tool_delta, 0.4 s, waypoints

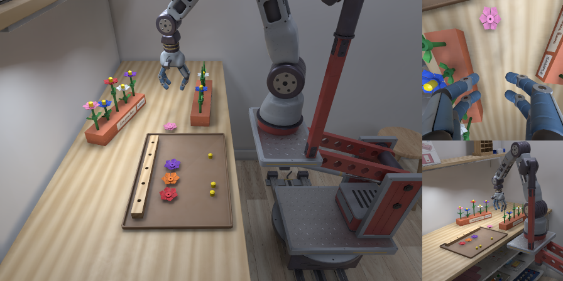R -143 529 1077, 1 100 8, -99 0 14, 46, tips 18 -31 147, 18 31 146, -18 31 146, -18 -31 147. Base. Camera 658, 1 60 80, 100 -1 0

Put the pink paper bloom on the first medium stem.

R633494574500508506500t500500500i500500500m500500500r500500500 B500500500
